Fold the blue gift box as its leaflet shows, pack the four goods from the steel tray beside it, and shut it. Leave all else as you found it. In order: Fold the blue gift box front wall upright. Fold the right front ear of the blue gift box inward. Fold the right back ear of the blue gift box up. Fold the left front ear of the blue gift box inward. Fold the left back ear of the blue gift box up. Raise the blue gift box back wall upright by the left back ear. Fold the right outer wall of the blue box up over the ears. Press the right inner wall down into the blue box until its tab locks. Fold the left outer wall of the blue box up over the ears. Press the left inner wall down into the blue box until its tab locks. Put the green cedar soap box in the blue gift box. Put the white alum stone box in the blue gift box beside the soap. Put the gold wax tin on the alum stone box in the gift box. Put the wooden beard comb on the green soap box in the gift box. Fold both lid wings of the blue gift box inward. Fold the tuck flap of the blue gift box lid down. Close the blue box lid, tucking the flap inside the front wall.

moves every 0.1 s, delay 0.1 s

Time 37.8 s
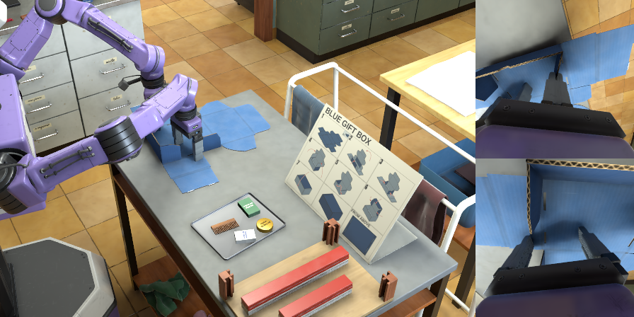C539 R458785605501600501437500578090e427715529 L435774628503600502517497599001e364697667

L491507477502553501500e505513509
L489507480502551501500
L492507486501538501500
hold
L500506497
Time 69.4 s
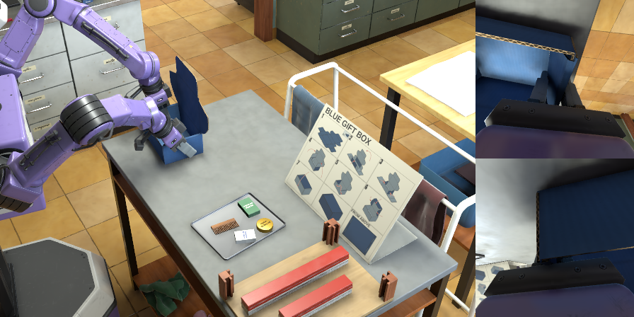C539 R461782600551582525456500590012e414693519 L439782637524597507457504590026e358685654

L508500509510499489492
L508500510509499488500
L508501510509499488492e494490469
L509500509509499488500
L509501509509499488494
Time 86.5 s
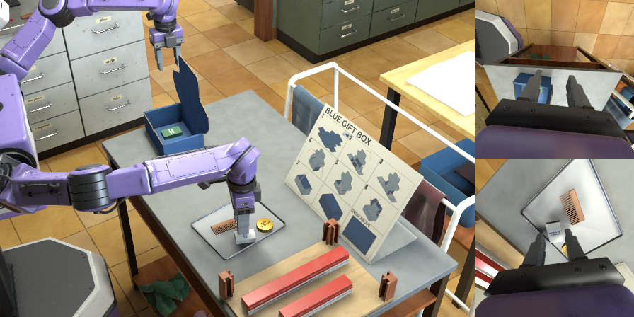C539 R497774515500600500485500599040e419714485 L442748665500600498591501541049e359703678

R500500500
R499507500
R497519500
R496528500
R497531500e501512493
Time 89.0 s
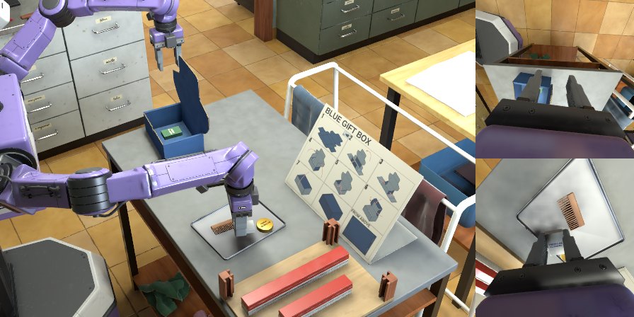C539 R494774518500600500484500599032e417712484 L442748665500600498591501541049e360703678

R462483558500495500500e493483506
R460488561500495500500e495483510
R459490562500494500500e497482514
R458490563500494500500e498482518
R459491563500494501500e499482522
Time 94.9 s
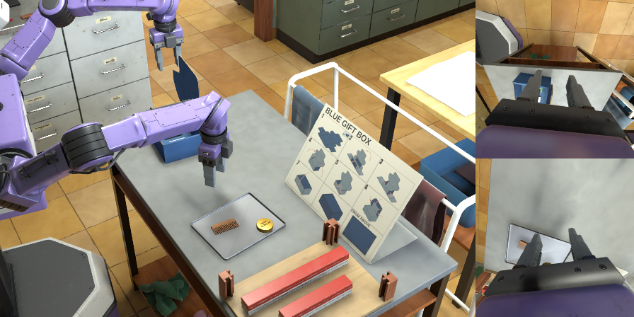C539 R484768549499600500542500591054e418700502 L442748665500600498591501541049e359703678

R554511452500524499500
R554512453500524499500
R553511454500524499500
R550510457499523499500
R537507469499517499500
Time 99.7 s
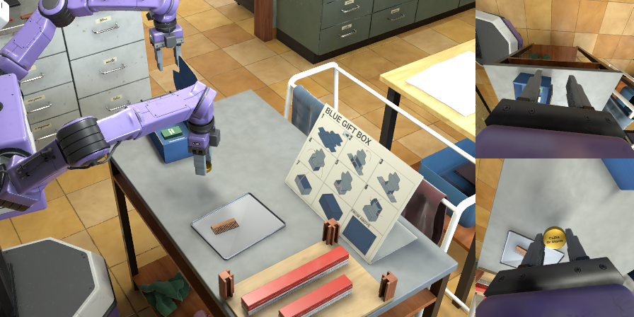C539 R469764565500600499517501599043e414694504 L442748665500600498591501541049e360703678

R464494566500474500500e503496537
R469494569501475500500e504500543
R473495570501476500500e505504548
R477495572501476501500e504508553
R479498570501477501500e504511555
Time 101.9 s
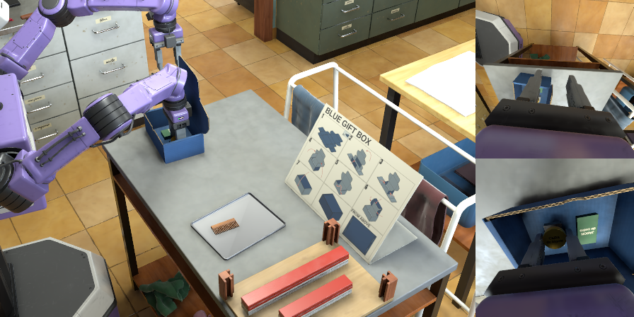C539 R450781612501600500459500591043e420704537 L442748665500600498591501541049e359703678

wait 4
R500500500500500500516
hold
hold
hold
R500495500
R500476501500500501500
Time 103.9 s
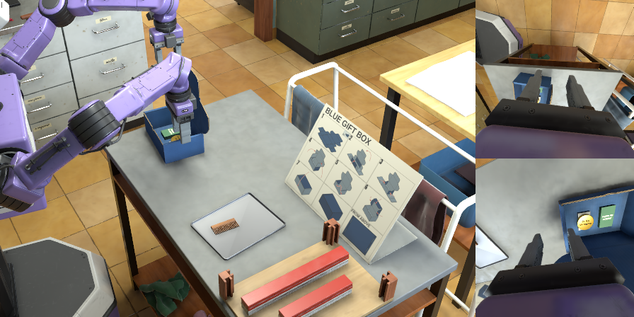C539 R458761586501600501459500591047e417697510 L442748665500600498591501541049e359703678

R526511429e498514449
R528513429e497516452
R530513431499501501500e497518457
R532514432e497520461
R534515433500501500497
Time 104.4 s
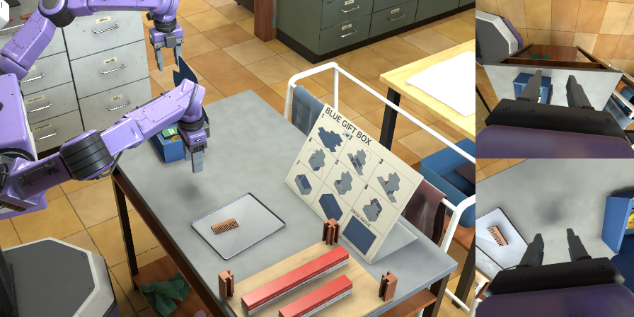C539 R468766559500600500459500591047e416703492 L442748665500600498591501541049e359703678

R535516434
R536516435
R536515435499500500500e500521479
R534514439e500520483
R524510456
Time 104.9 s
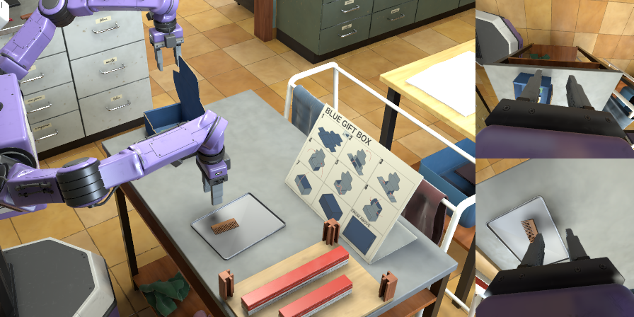C539 R482771533500600500459499591044e415711482 L442748665500600498591501541049e359703679

R513506475
hold
hold
hold
hold
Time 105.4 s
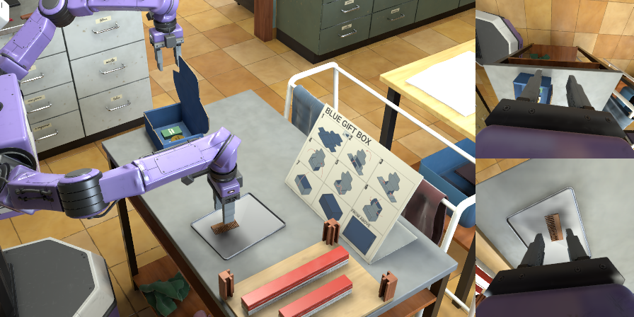C539 R486774525500600500459500591044e416713480 L442748665500600498591501541049e359703678

R500513501500498500500
R499525501500497500500
R499533501500497500500
R500531500
R500521500
hold
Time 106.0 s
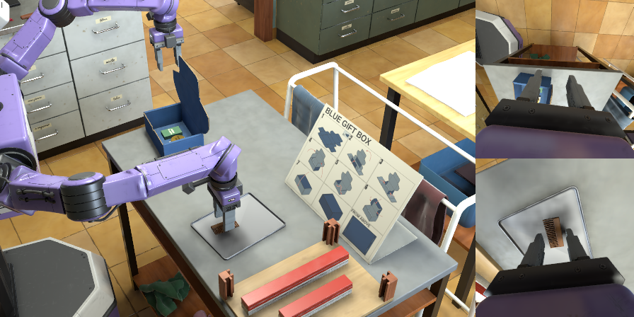C539 R486783525500600500457500590044e417716480 L442748665500600498591501541049e359703678

hold
hold
hold
R500500500500500500497
hold
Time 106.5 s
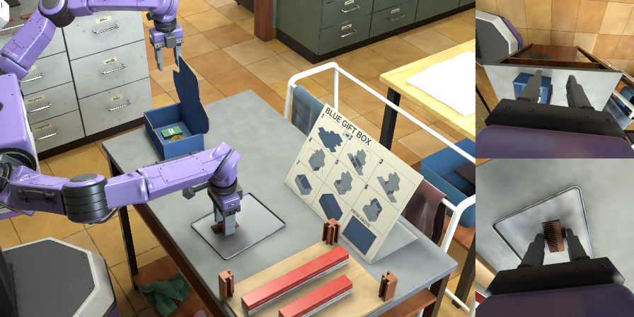C539 R486785525500600500457500590042e417716480 L442748665500600498591501541049e359703678

R500500500500500500497
R500500500500500500497
R500500500500500500497
R500500500500500500497
R500500500500500500497
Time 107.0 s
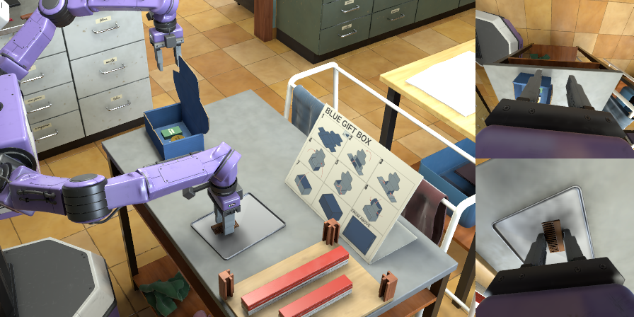C539 R486785525500600500457500590035e417716480 L442748665500600498591501541049e359703678

R500500500500500500497
R500499500500500500497
R500499500500500500497
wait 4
R498478503
R495458508e495487502
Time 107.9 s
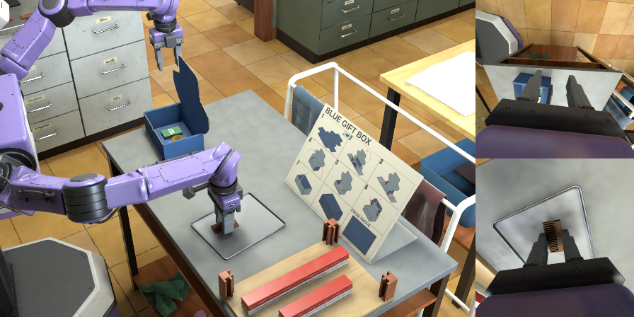C539 R486784525500600500457500590031e417716480 L442748665500600498591501541049e359703678

R487451523e494481506
R477459539e496480510
R470472552e498479516
R466480560500501500500e500479520
R464486563e501479524
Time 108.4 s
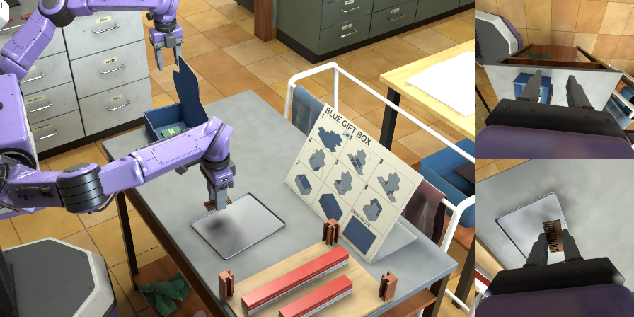C539 R480769537500600500457500590031e415708484 L442748665500600498591501541049e359703678

R463488564e502479528
R464489565e502480533
R466490566e503481537
R467491567e503483542
R469491568e503484545
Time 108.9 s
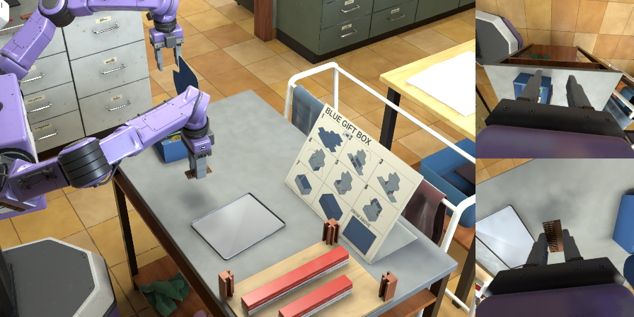C539 R466765562500600499458501591031e416700497 L442748665500600498591501541049e359703678

R471493569e503487549
R473494570e502490553
R474495571e501493556
R476496571501501500500e499497558
R476496571e497500560
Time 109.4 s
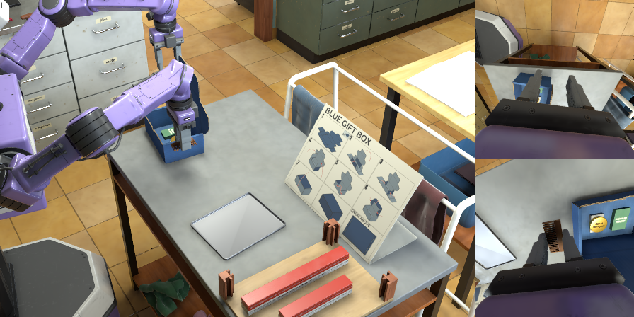C539 R455762589500600499458501591031e417696518 L442748665500600498591501541049e359703678

R477497571e495504561
R477496572e492508563
R478499570e490512563
R481511561e492517555
R485527548e496520544
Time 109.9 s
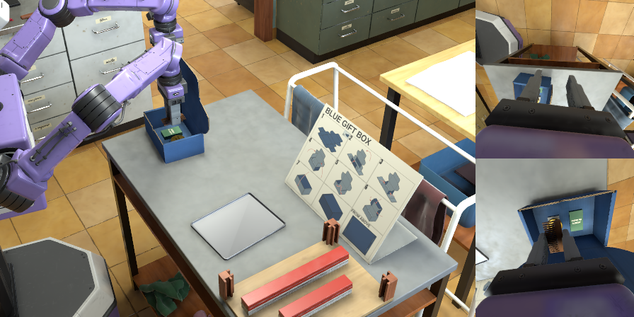C539 R447761617500600499459501591031e414699542 L442748665500600498591501541049e359703678

R492546529e503522527
R498558513e508521514
R501553503e510518505
R502540499
R500523499
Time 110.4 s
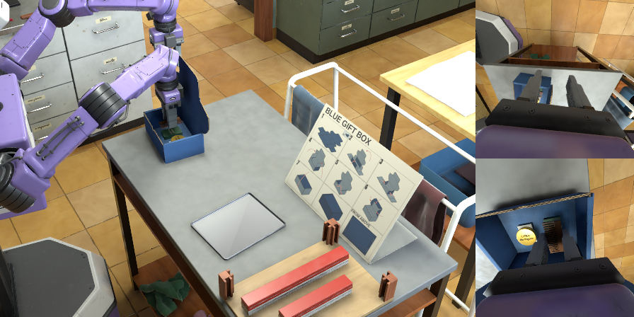C539 R444778626500600500459500591031e416707549 L442748665500600498591501541049e359703678

hold
R500504499
hold
hold
hold
R500500500
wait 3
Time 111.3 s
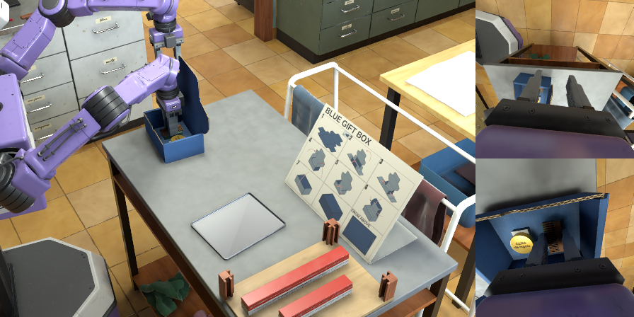C539 R444782626500600500459500591031e416707549 L442748665500600498591501541049e359703678

R500500500500500500516
hold
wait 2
R500499500
R500483500
R500462500
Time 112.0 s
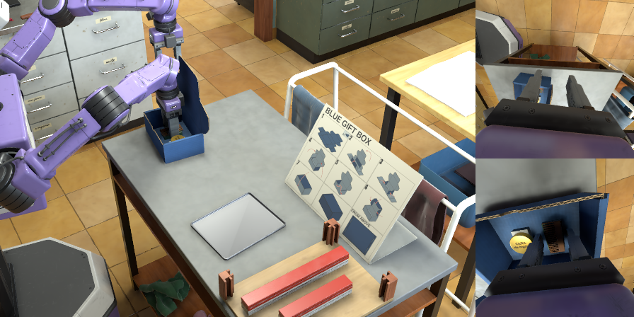C539 R444782626500600500459500591047e416707549 L442748665500600498591501541049e359703678

R500443500500499500500
R500434497500498500500e489481495
R503444481499489500500e497482480
R508459461499479501500e506484461
R513474443500471501500e513487443
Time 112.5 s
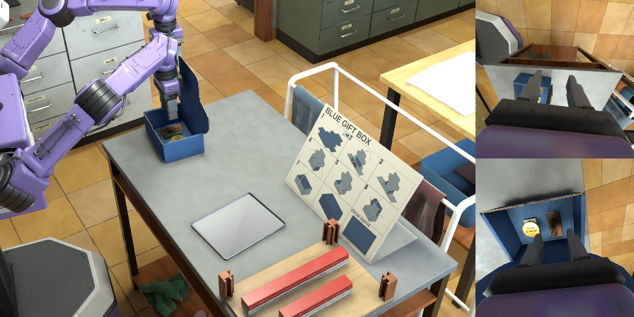C539 R444761624500600500454500589047e414700544 L442748666500600498591501541049e359703678

R515483433500466501503e515492434
R515487429500464500500e514498431
R516489429499463500500e511503431
R518489431499461500500e509509435
R521489433499458500500e508514441
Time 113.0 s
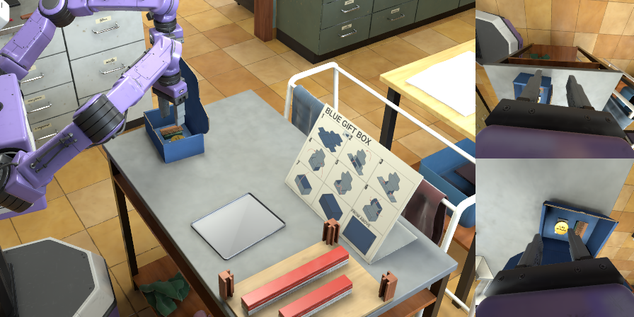C539 R450754598500600500419500559050e419698518 L442748665500600498591501541049e359703678

R525489442499454500500e508518452
R530488452499452500500e508520466
R537489469500451500500e511521487 L499500501
R545490485500451501500e513521507
R553492504500455501500e516521532 L499500501500499500500
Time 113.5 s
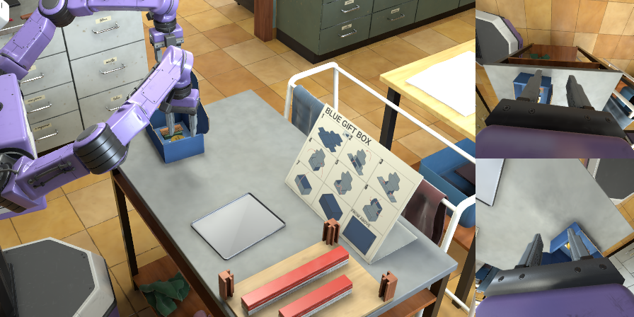C539 R461749579500600501400500501050e423706506 L442748665500600498591501541049e359703679

R557495519501461501500e516521553 L500500501
R546499521501472500500
R528501516
hold
hold
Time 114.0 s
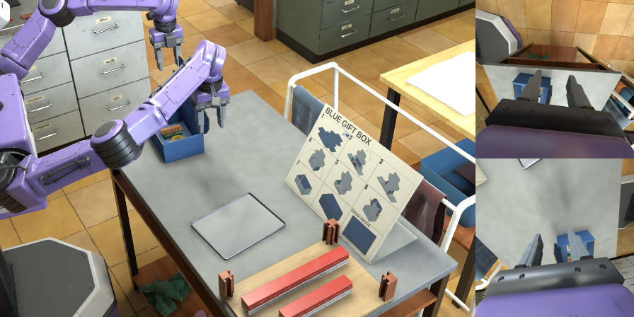C539 R478748584498600501409499460050e427712521 L442748666500600498591501542049e359703679

hold
R500500501500500500500
hold
hold
R492501517500499499496 L503500491
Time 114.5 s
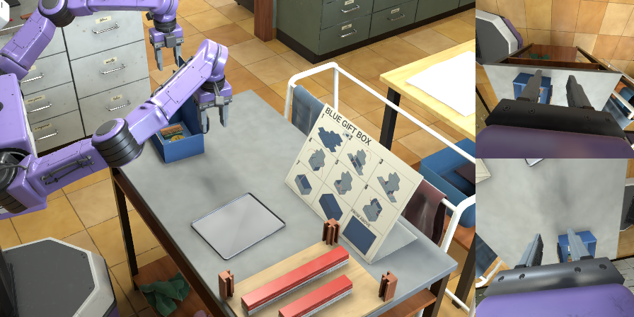C539 R479748584499600501409499459050e427712521 L442748666500600498591501542049e359703679

R485501531500499499470 L508500482500500500497
R485501532 L511501474500501499500
R490501521 L512501473
R496500509501499500500 L509501478
R498500502
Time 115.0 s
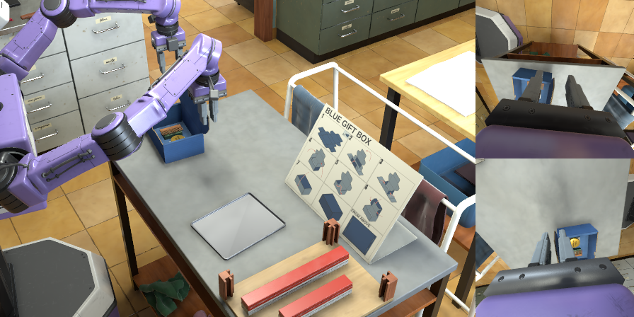C539 R475748593499600501409500458020e426711527 L445748659501600498591500541046e363702674

hold
R499500500500500500480 L500500499500500500474
hold
R500500500
hold
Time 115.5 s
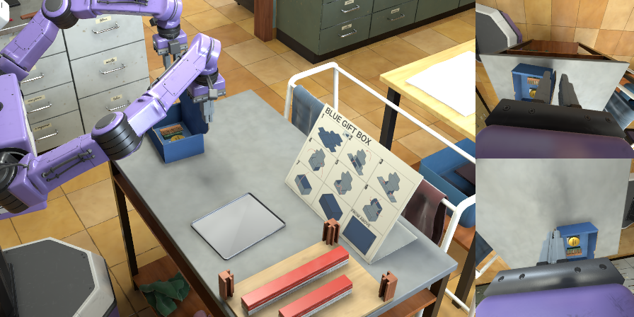C539 R475748593499600502409500457002e426711527 L446748656501600498591500541020e363702673

L500500500500500500480
hold
hold
hold
R493500498500515500500 L494500496500484500500
R486500496500531500500e497490485 L487500491500469500500e488488501
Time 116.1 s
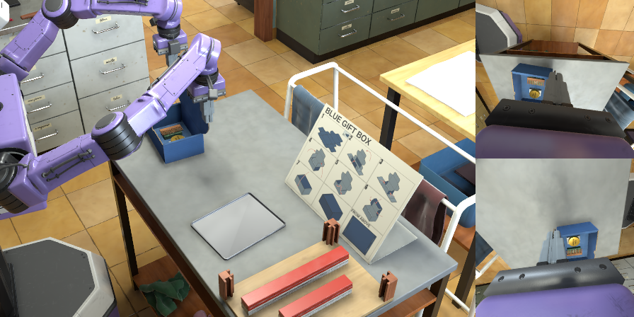C539 R475748593499600502409500458001e426711526 L446748656501600498591500542001e363701673

R479500496500544500500e494485481 L483500486500456500500
R476500498500550500500e491482483 L483500483500451500500
R475500501500552500500e489479488 L485500480500449501500
R474500504500552501500e487478494 L487500478500448501500
R475500508500552501500e486478500 L490500476500447501500
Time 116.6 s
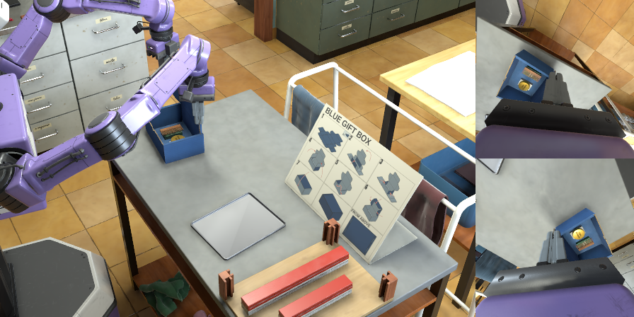C539 R467748592501600502401501515001e423704520 L440748651502600499554500584001e357694672

R476500511500552501500e485478506 L493500475500447501500
R478500514500553501500e484479511 L497500474500448501500
R481500517500553500500e484480516 L500500475500448501500
R484500520500552500500e484482520 L504500475500448500500
R486500520500549499500e484484520 L505500476500451499500
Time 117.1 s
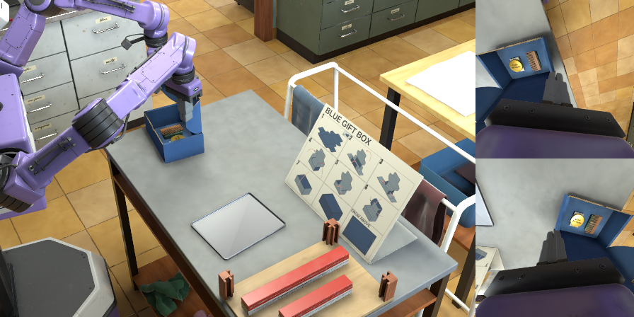C539 R458748597502600501435500576001e416696524 L438748642502600501486500599001e356687661

R487504513504536494500e484483504 L501504481502464493500
R487508505507521488500e484481484 L495507486504479487500
R486511498509509483500e484481470 L490511491507491482500
R486514495510503480500e483483465 L487513493509497479500
R487515494510500479500e482484467 L487515494510500478500
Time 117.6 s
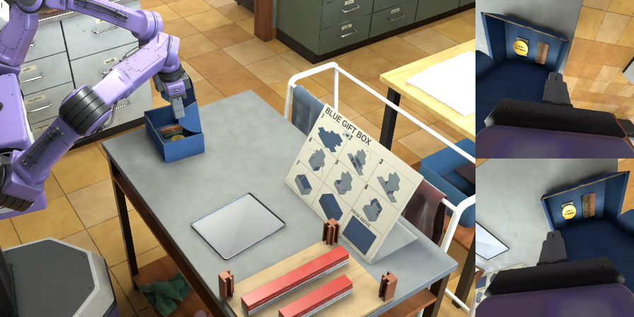C539 R453751600515599506468499595001e410689519 L437751635515599507449501586001e349679654

R488516494510500479500e481486471 L487516495510500478500e466483488
R488517494510500479500e480486478 L488516495510500479500e471486487
R489517495510500479500e479485484 L490517496510500479500e475488484
R490518495510500479500e478485491 L491517496510500479500e479489478
R491519495509500479500e481487496 L491518497510500479500e484490475
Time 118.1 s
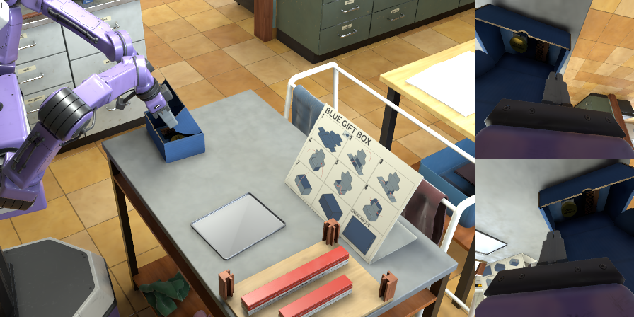C539 R449757599544588519468495594001e402683510 L433757633543588520450505587001e337673649

R492520496509500479500e486491500 L492519497510500479500e491493476
R493520497509500480500e493495503 L493519497509500480500e498496480
R495515498507500486500 L496514497506500485500e501499486
Le502500492
R499504500502500497500
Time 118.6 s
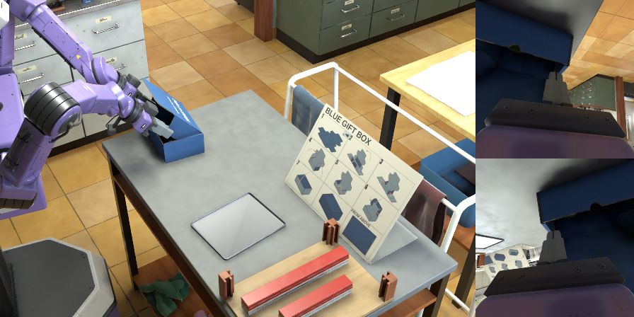C539 R446763597564571529465493594002e399680511 L430764632564571529452507588001e335672641

R500501500
L500500500
hold
R500500500500500500519
hold
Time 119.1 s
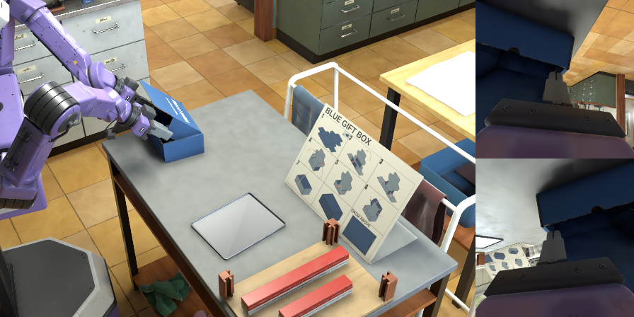C539 R446764597565570530465493593004e399680511 L430764632565570530452508587001e335672641

hold
hold
R500499500
R496495497499499500500e503503492
R491490495498498499500e505505483
R488486492497497499500e507508477
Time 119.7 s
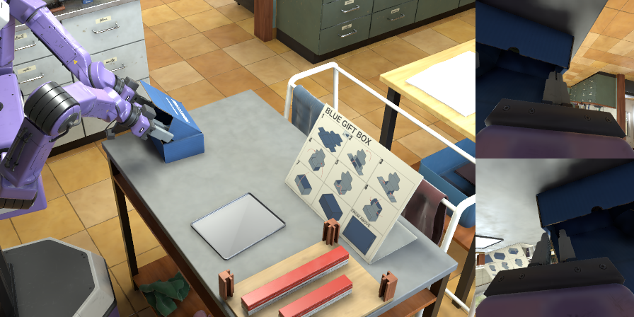C539 R445763597565570530465493593020e399681509 L430764632565570529452508587001e335672641

R487485491498496499500e508511473
R492488490502492502500e513519460
R498492490507487506500e516530448
R503496490511484509500e517541439
R505498490513482511500
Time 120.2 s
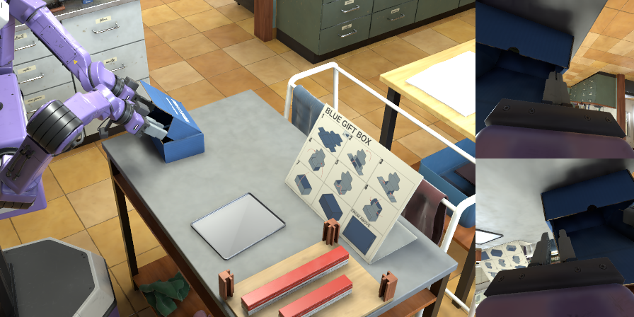C539 R442759593560571537456490589020e404689493 L430764632565570530452508587001e335672641

R505498490514481511500
R505497490514481512500
R505497490514483514500
R505495490514485516503
R505494492514489520500
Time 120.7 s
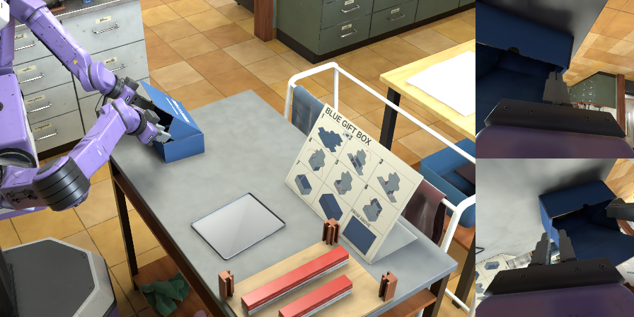C539 R444758589536570562440466572020e407709473 L430764632565570530452508587001e335672642

R506493494513493524503
R506492496512496528500
R506491497511498531500
R505489498510500533500
R504488498510501534504
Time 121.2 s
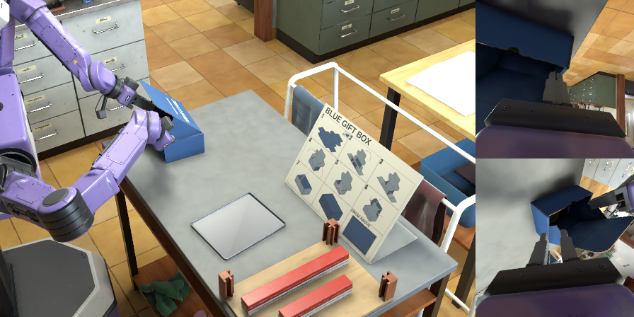C539 R446755587507565575452436560025e409719469 L430764632565570530452508587001e335672641

R503488499509501534500
R502489500509501534500
R502488501509501534500
R501488502510501534505
R500487503510501534500
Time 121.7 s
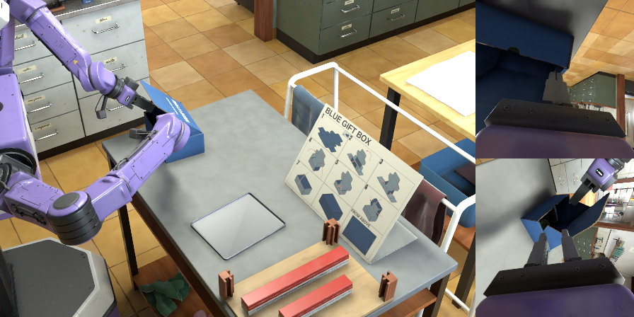C539 R447751587481553583488415551034e412722471 L430764632565570530452508587001e335672641

R500487503510501534500
R499488504509501534500e510514506
R498487505509501534504
R498488505509501534500
R498487505509501534500
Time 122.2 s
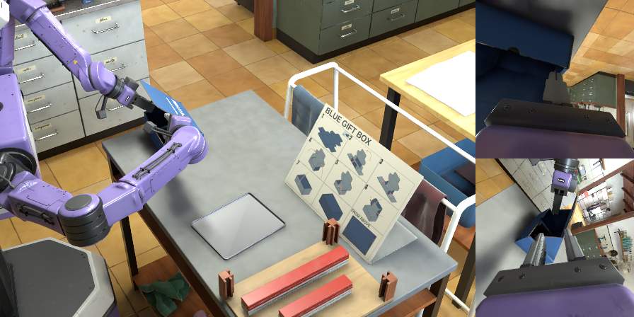C539 R447746588463529588529413540038e416727474 L430764632565570530452508587001e335672641

R498487505509502534500
R498488505509502532500
R499491503507501523500
R500495502504500513503
R500497501502500506500
